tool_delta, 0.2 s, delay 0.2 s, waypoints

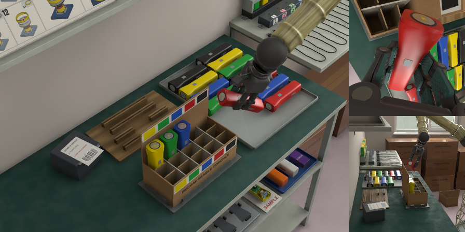R 195 1103 1236, -29 93 23, -19 -29 94, 39. Base. Camera 2108, -1 69 72, 100 1 0

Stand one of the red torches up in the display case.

R569489492476543552494 B500500500
